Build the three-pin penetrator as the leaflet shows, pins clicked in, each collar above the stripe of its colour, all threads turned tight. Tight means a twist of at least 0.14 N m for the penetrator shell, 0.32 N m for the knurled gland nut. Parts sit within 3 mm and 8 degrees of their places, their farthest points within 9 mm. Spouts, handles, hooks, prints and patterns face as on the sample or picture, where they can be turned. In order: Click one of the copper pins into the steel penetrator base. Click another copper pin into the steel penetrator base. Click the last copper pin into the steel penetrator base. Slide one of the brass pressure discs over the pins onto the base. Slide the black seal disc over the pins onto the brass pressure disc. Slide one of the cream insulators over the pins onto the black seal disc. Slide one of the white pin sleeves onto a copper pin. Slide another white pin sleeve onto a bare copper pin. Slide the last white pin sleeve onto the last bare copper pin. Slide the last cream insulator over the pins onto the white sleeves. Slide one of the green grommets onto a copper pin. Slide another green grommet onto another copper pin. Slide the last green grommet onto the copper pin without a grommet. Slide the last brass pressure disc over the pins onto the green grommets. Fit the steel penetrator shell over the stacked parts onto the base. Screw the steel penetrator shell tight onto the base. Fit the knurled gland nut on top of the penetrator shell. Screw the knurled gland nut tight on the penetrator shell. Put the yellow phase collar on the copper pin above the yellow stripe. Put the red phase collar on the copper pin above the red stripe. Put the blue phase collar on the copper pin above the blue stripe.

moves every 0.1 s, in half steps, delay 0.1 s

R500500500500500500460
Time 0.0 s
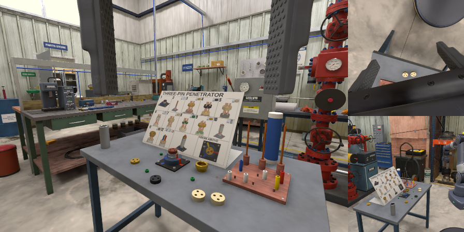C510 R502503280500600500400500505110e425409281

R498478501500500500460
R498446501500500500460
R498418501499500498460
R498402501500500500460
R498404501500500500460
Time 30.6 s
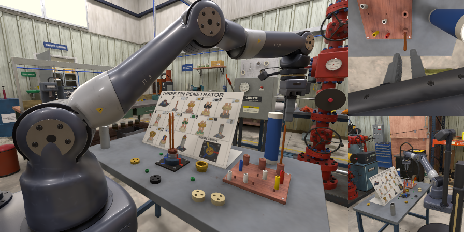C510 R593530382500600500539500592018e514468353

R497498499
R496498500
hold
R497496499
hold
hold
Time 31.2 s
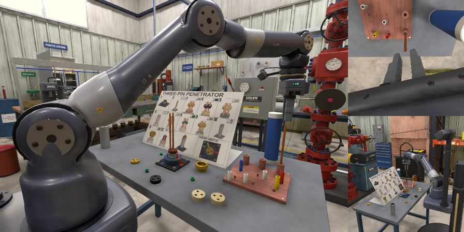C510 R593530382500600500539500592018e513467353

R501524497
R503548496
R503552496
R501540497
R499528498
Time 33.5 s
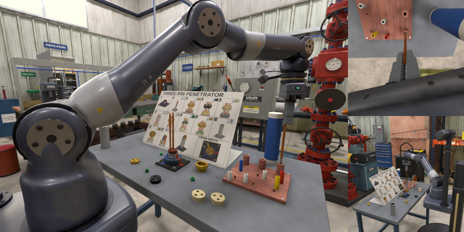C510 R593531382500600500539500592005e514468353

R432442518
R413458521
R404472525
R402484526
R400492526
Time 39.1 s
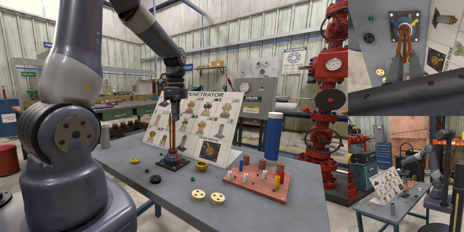C510 R501535407500600500539500592013e458433347

R499494498
R501482497
R501466497
R499454498
R489452501500502504500
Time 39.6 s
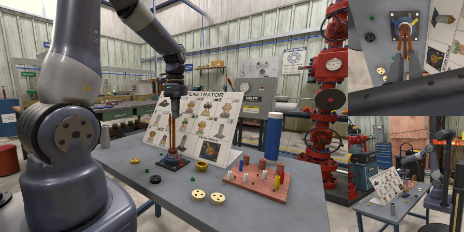C510 R501532407501600500539499592012e457433345

R472458504503506510500
R454478508507510517540
R436504509513516523500
R430530510516518528500
R431546509516520528500
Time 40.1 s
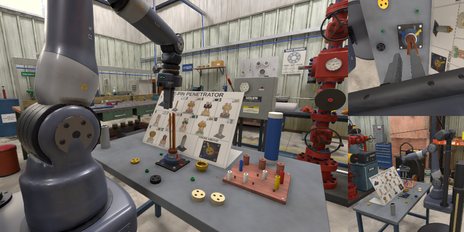C510 R491523409489599506546500589022e454431341

R438556508516520528500
R439564507517520527500
R444570506519520526500
R444574506521520525500
R445578508522520522500
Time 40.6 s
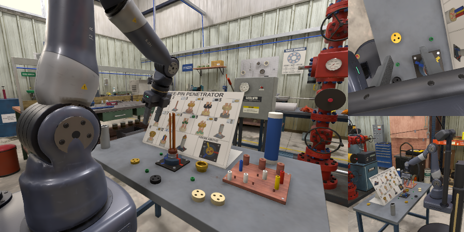C510 R474539411468591525562500578052e455432343

R447580507522520522500
R451584507522520522500
R457588506522520519500
R465578504520518514500
R478562501512512509500
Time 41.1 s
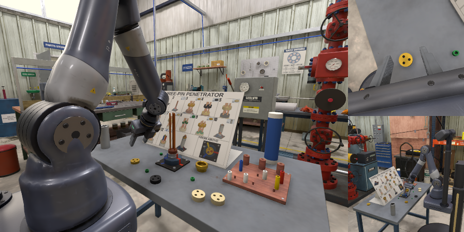C510 R460562413458576549576500565052e467439359

R489540501507506505500
R496518500
hold
hold
hold
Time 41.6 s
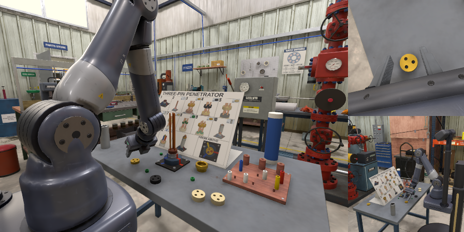C510 R456572413458571556580500560052e474446370

R499518498
R498536497
R501534497
R501520497
hold
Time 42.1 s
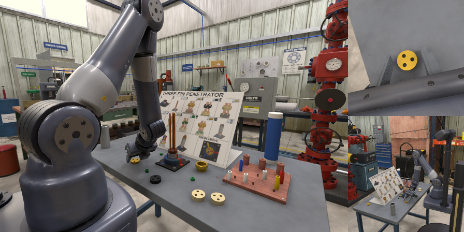C510 R456578413458571556580500560052e478451375

R499502498
hold
R500500500500500500479
hold
hold
hold
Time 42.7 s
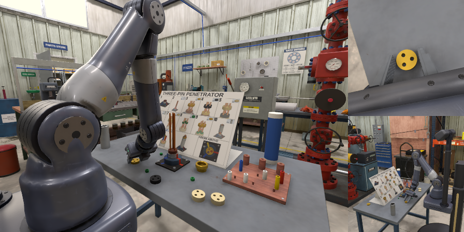C510 R456579413458571556580500560043e479452376

hold
hold
R501498497500500500493
R501498497500500500504
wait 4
R499490498
R501476497
R505448493500496500500
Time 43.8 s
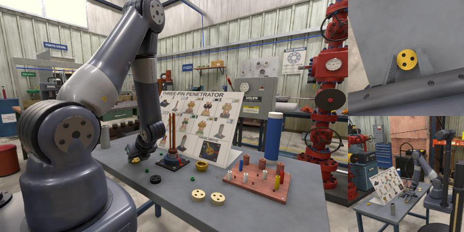C510 R456578413458571556580500560037e478452376

R514420488500490500500
R521402481499484498500
R531400473499478498500
R540400468499472498500
R546406467497468499500
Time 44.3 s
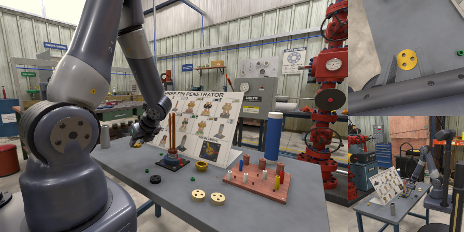C510 R460560410453571552574500567037e467437354

R551410469497464499500
R554420470497462499500
R559426474500460500500
R559436478501460502500
R558446481501460502500
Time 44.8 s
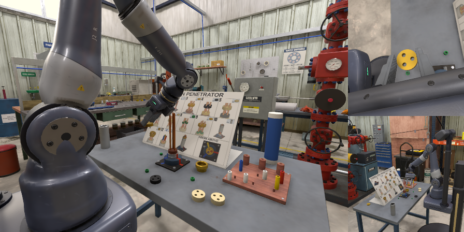C510 R475534401440573532546500589037e463433343

R559454483501460502500
R558464485500462504500
R558472488500464504500
R545486491502472503500
R531496494501480502500
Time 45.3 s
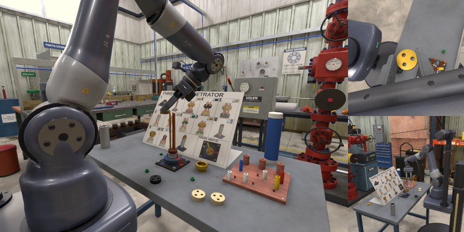C510 R491522397430571508512500599037e473437349

R516500496500490500500
R503500498500496500500
hold
hold
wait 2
R502502531500504500500
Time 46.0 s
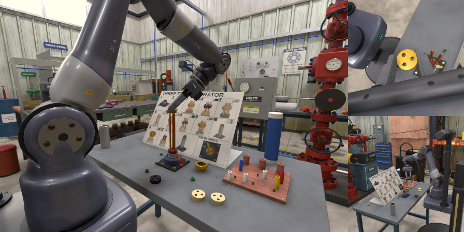C510 R495522396429571502502500600037e477439351

R503506563500506500500
R502508565500504500500
R501506550500504500500
R501510527
R501516506
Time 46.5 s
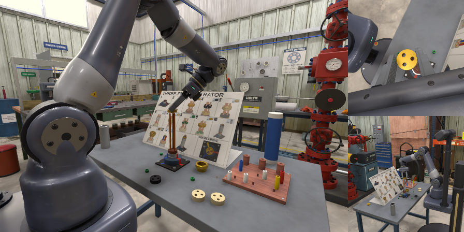C510 R496524409430571504506500600037e480443358

hold
R499502498
hold
hold
R501526497
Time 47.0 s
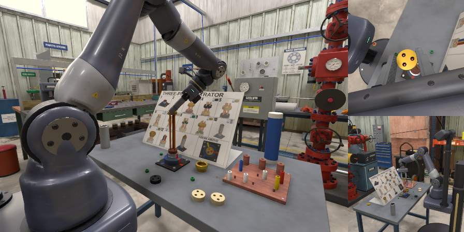C510 R496526410430571504506500600037e481444359

R501558497501498502500
R499578498501496502500
R499586498
R499590498
R501588497
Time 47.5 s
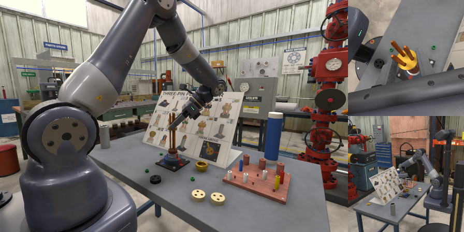C510 R496544410429570503504500600037e486449364

R502580499
R500566500
R499546498
R499526498
R499512498
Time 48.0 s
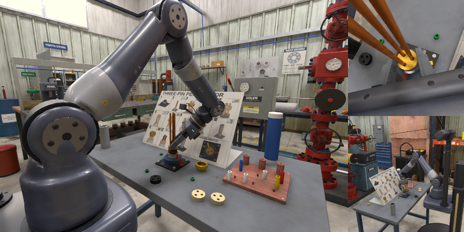C510 R496563409429570503504500600037e494458370

hold
hold
R499500498500498500510
hold
hold
hold
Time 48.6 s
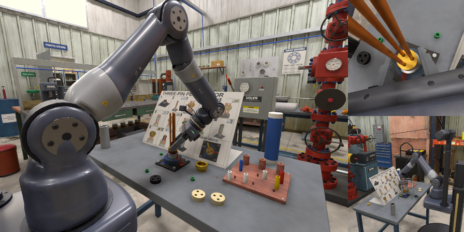C510 R496564409429570503504500600047e495459371

R500494500
R500486500
R516474496499504498500
R546460492500512496500
R556458482501514497500
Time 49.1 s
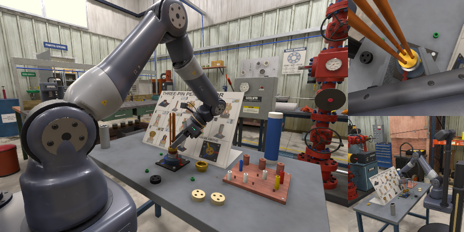C510 R497561409429571503505500600047e494458370

R544470464501512497500
R512490445
R478508428
R450524423500498500500
R434534424498496501500
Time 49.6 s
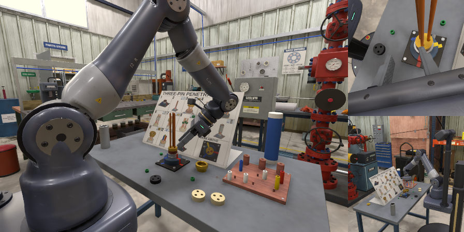C510 R502556396431572509513499599047e494452360

R427540431499492503505
R424546435499490503500
R436544447501492502500
R452540463501494502500
R472528479
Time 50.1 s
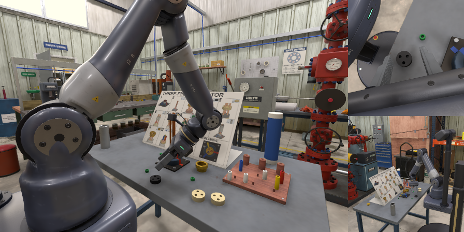C510 R484568379430571505507499600052e493450357

R488514491
hold
hold
R500498500
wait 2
R498500501
hold
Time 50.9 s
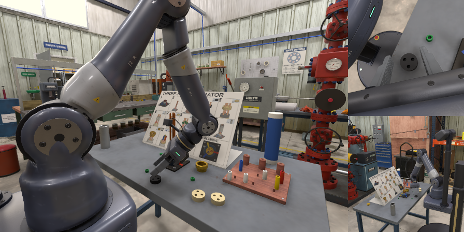C510 R482571377429571504506500600052e494451358

hold
hold
R499520498
R498540497
R498538497
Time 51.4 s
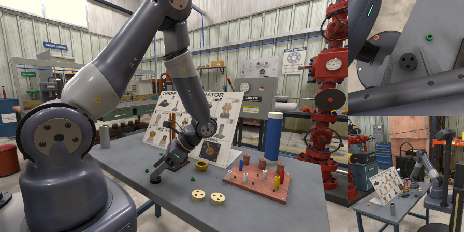C510 R481574377429571504506500600052e496452359

R499522498
R501510497
hold
hold
R498498501500500500476
hold
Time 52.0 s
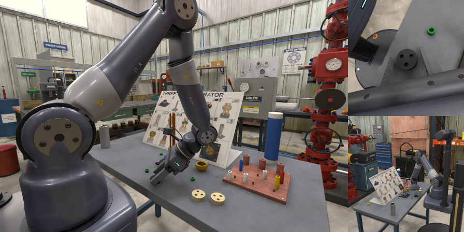C510 R481578377429571504506500600052e499457361

hold
hold
hold
hold
hold
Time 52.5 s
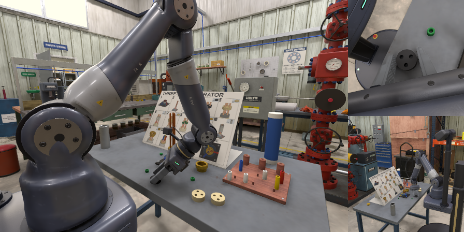C510 R481578377429571504506500600038e499456361

hold
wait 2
R499492498
R500478500
R502450503500502500500
R505424509500506500500
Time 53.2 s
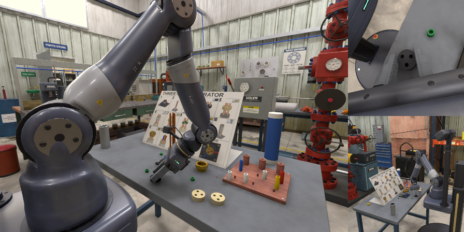C510 R481576377429571504506500600033e498455360

R507406517500510500500
R509400525500514500500
R512400530500518500500
R514402533501520502500
R517400539501522502500
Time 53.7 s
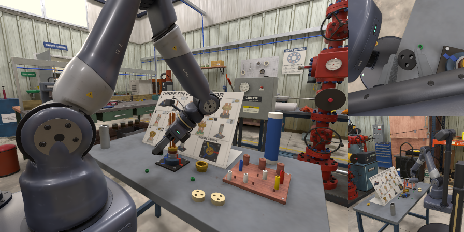C510 R484552383431571512516500599033e482441350

R518404540501524502500
R520408544500524500500
R519418542500524500500
R518438536501522502500
R514460529501516502500
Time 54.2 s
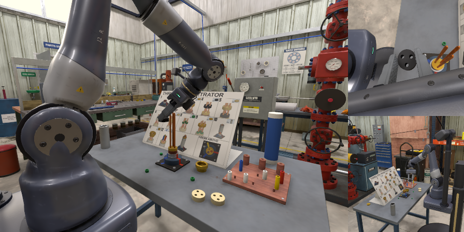C510 R488529393434571525535500594033e469435343

R509480516501508502500
hold
hold
hold
hold
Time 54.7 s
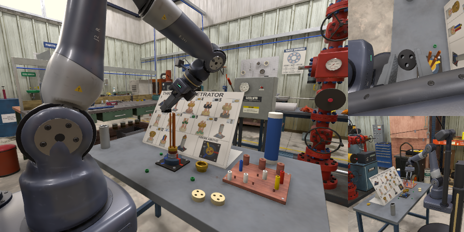C510 R491522398436570531544500590033e468434342

hold
R499502498
hold
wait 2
R514502529
R525504557
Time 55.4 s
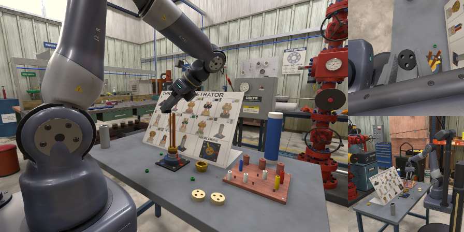C510 R491522398436571531544500590033e468434342

R527506560
R519506546
R511512524
R504516507
R499510498
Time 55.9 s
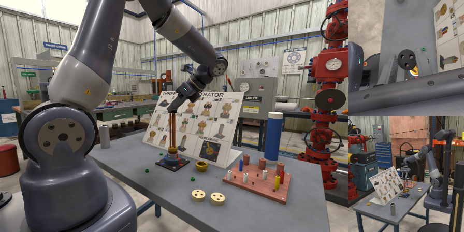C510 R496525410436570531544500590033e475438350

hold
hold
hold
R499532498
R499560498
R499572498
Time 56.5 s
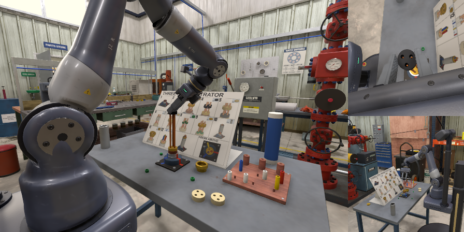C510 R496527410436570532544499590033e476439351

R499574498
R499576498
R499576498
R499576498
R499574498
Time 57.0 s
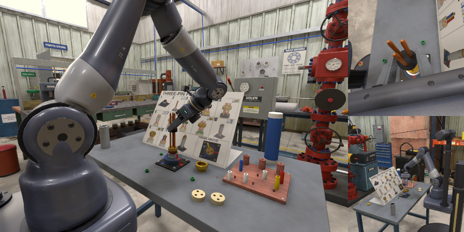C510 R496545410436570531544500590036e485445357

R499568498
R497556499
R497534499
hold
hold
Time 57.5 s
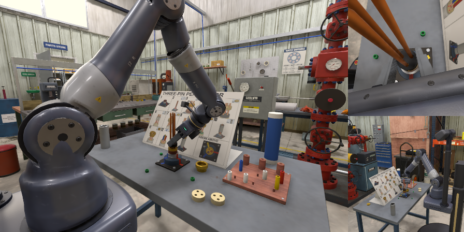C510 R496559410436570531544500590036e491451361

R497506499
hold
R497512499
R497518499
hold
R497510499
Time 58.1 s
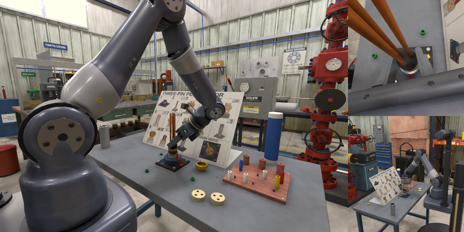C510 R496561410436570531544500590036e492452362

hold
hold
R497506499
R499502498
hold
hold
R499502498499500498511
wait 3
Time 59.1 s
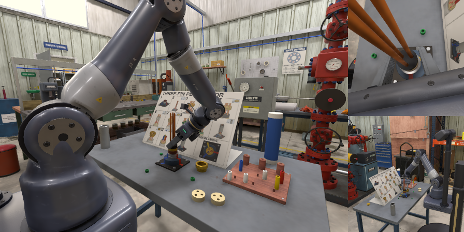C510 R496561410436571531544500590047e492452362

R502494499
R502484499
R514470492
R539458480499500498500
R558458460
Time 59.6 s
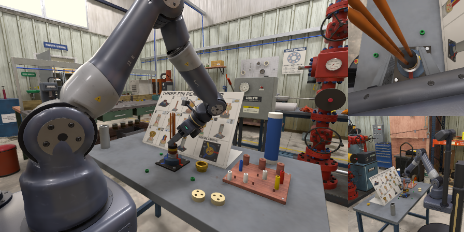C510 R497558410437571531544500590047e491450361

R562468440499500498500
R555484423499502498505
R542500412
R530514407
R519524407500502500500
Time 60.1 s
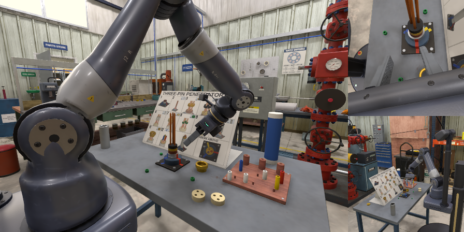C510 R512551393438572531545500589052e494448350

R511534406
R507540407501502502500
R503546411
R499550418
R497548433498500501500
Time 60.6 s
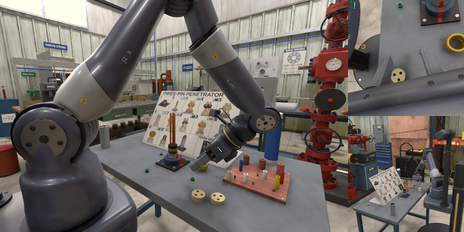C510 R516561368438571533547499588052e502451339

R497542454
R497530474500500500500
R499514489
hold
hold
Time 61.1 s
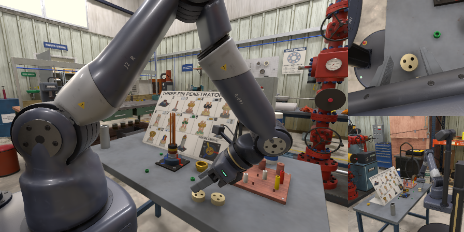C510 R515570356437570534547500588052e508456333

hold
R498500501
R498504501
R497522499
R499540498
R499538498
R499524498
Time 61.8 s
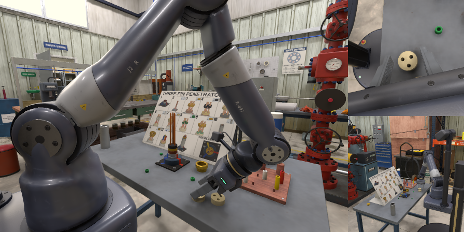C510 R515576356437570533547500588052e511459333

R500510500
hold
R498500501
R497500499500500500479
hold
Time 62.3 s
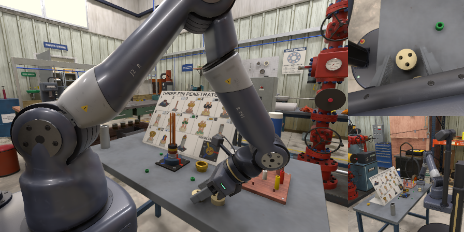C510 R515578357438571533547500588051e513461334

hold
hold
R500498500
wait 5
R498498501
hold
hold
hold
R499490498
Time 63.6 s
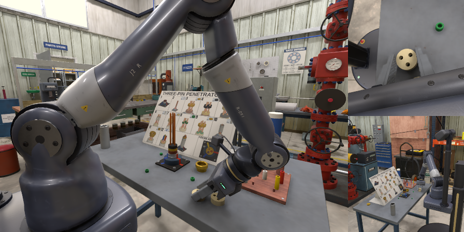C510 R515578357437570533547500588037e513461334

R498478501
R496450509499502498500
R490424519500504500500
R486410533500504500500
R482410545501506502500
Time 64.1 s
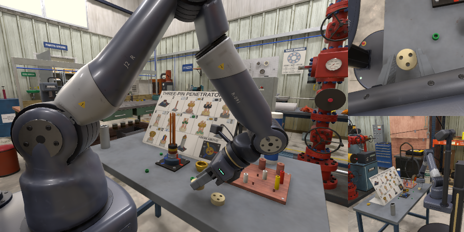C510 R514570358438571534548500588037e506454334

R479410556501508502500
R477412561500508500500
R476416564500510500500
R474418568501510502500
R473422570503510501500
